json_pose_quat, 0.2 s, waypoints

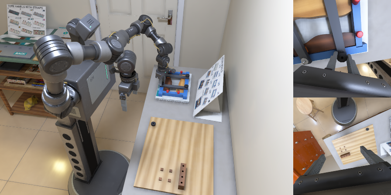R 364 -130 494, 0 0 -100, 0 100 0, 110. L 322 522 83, 0 0 -100, -26 -97 0, 29. Base. Camera 735 -898 1282, -26 69 -67, 94 34 -1
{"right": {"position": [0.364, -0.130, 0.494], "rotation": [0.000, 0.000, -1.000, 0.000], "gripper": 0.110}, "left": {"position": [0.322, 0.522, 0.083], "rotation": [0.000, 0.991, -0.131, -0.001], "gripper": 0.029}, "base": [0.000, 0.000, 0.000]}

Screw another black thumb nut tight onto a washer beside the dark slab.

{"right": {"position": [0.364, -0.131, 0.494]}, "left": {"position": [0.323, 0.520, 0.083], "rotation": [-0.001, 0.819, -0.573, -0.001], "gripper": 0.019}}
